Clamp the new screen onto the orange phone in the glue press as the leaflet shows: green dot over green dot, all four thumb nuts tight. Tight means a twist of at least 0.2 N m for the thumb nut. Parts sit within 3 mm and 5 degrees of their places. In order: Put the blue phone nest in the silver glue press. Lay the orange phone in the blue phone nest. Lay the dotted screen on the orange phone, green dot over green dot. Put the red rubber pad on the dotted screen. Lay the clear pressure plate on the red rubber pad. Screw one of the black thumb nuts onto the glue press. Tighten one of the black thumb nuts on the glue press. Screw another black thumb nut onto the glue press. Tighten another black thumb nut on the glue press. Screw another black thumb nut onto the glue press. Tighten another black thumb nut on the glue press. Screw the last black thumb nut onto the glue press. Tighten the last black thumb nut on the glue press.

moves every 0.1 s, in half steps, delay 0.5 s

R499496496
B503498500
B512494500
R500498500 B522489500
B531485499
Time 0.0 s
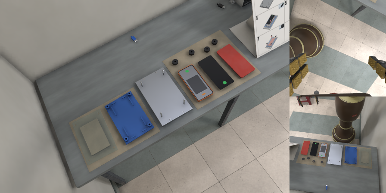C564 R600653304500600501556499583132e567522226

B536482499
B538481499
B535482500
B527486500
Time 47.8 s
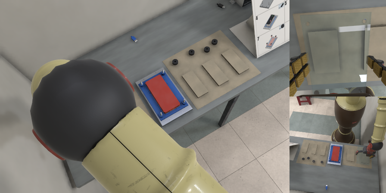C564 R428706316500600500589500546125e477556268

R589494551
R589496549
R589496549500498500500
R589496549
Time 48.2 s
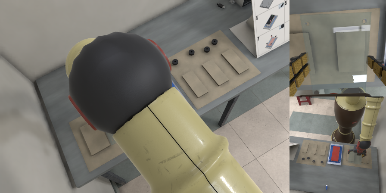C564 R447706326499600500589501546125e487555274

R585494547
R574496541502500498500
R552502529
R532506516
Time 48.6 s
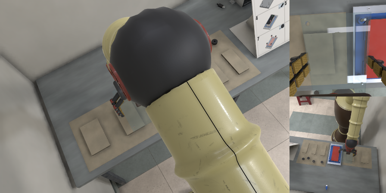C564 R466706338500600500588500547125e498554281

R513504506
Re498500512
hold
hold
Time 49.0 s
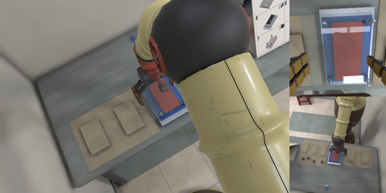C564 R485706348499600499588501548125e508555287

R501498496
R501502496
R499506496
R499510496
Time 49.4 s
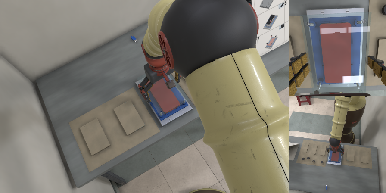C564 R489708351500600500588500548125e510557289

R499518496
R502522498
R502518498
R500510498
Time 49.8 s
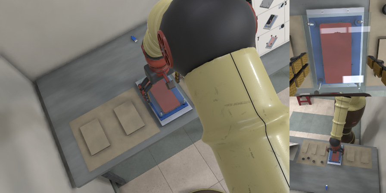C564 R489709351500600500588500548125e510557289

hold
hold
hold
R502498498500500500515
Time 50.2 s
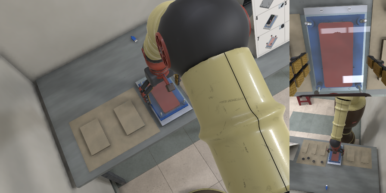C564 R489713351500600500588500548125e509560291

hold
hold
hold
hold
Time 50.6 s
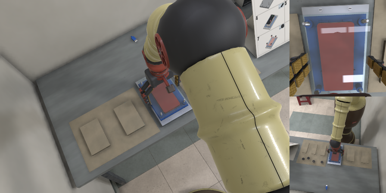C564 R489715351500600500588500548125e509561292

hold
hold
hold
hold
R499496496
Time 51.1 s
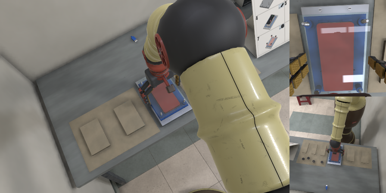C564 R489715351500600500588500548132e509561292

hold
R499496494
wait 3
R502494500
R502494500500500502485
hold
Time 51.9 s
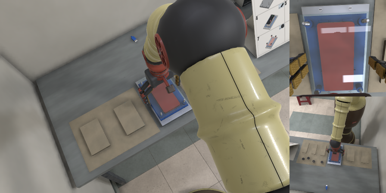C564 R488715351500600500588500548132e509561292

hold
hold
hold
hold
hold
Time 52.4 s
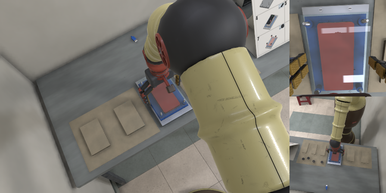C564 R489715351499600500588501548132e509561292

hold
R499496496
hold
R501498496
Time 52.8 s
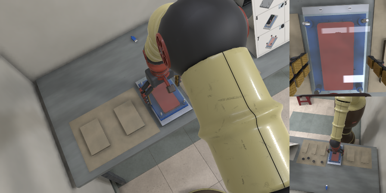C564 R489715351499600500588501548125e509561292

hold
hold
hold
R500498498
hold
R500498498502500500515
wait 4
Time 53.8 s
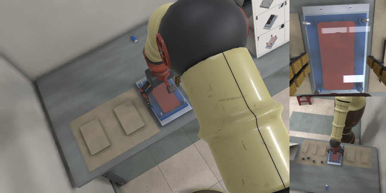C564 R489715351499600500588501548125e509561292

hold
hold
hold
hold
hold
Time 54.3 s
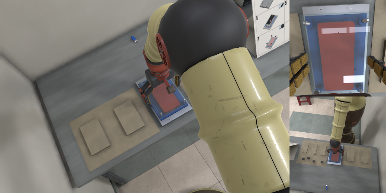C564 R488715351499600500588500548130e509561292

R502474498500496500500
R502448498500490500460
R500420498500472500460
R502410502500454500460
R515428534500440500500
R527458569498430498460
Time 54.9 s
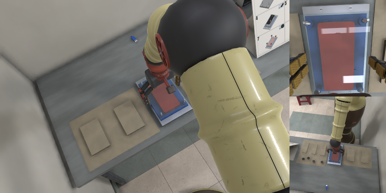C564 R489715350500600500588500548132e509561291

R536486590498422498460
R537496598500420500460
R537498594500422500460
R538496590502426500460
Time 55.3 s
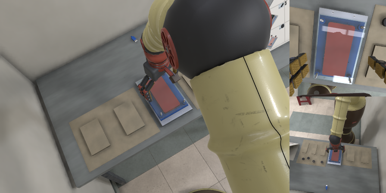C564 R489699352499600501572500569128e511552285

R535502582502436502460
R529512571502448502460
R518526542504466499467
R506530515504480499500
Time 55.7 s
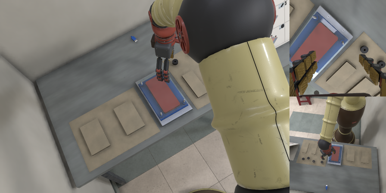C564 R497696372500600499522501597094e516557293

R500518498
R499502496502498500500
hold
hold
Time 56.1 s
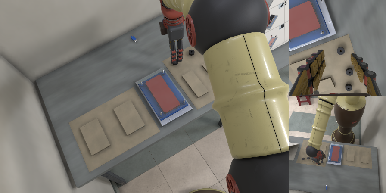C564 R503698389500600499478501598057e519568303

R502514498500492500500
R502528498500482500500
R501536496500474500500
R499534496502472500500
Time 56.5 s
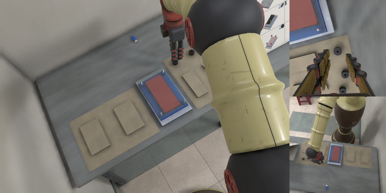C564 R504702390500600500472500596038e520572305

R499536496502476500500
R500534498500484502500
R501528496500492502500
R502518498
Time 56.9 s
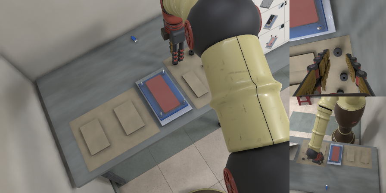C564 R504706390500600500464500593038e519574306

R502506498
hold
R499496496
R499496496500500500479
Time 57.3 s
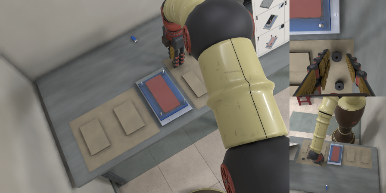C564 R504715390500600499450500586038e519580308

hold
hold
hold
hold
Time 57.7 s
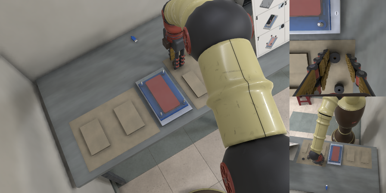C564 R504717390500600500449500586038e519581309

hold
hold
hold
R502496498500500500490
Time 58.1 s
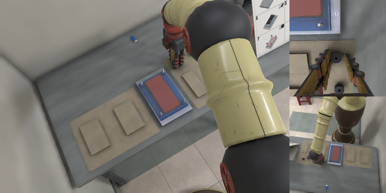C564 R504717390500600500449500586028e519581309

hold
hold
hold
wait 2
R499482496
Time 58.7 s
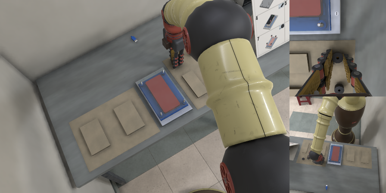C564 R504717390500600500449500586024e519582309

R499466496502498500500
R500444498502492500500
R499434496500486500500
R492436487498482500500
R483448478498482500500
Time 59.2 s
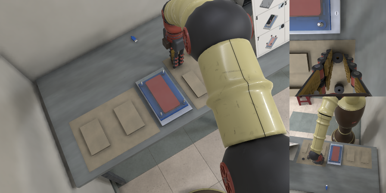C564 R504717390500600500449500586024e519582309

R479468477500486500500
R483486476500492500500
R492496485
hold
